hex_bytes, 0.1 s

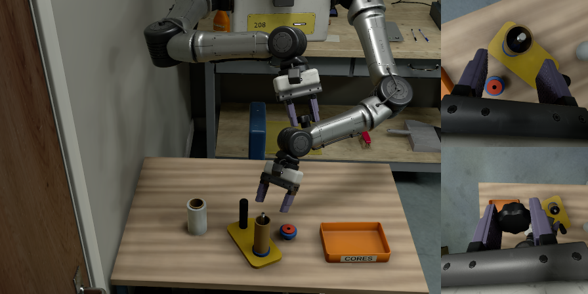R 184 669 1037, 22 82 -52, -98 17 -14, 38. L 134 983 1111, -33 80 -50, -83 0 56, 64. Base. Camera 2004, 0 58 81, 100 1 0

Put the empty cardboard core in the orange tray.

800800800800800800AA481F8067FA800800800517800800800
